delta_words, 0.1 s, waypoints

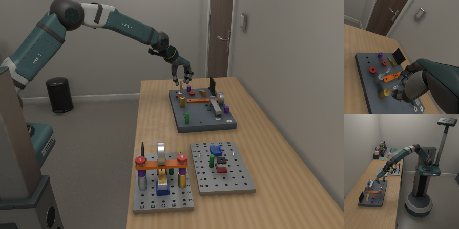R 34 437 1156, 3 100 2, 81 -4 59, 31, tips 15 24 124, 21 70 125, 4 71 126. Base. Camera 596, -1 46 89, 100 2 0

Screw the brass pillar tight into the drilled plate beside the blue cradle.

R down 11 open 2t500499500i500501500m500500500 B499500500
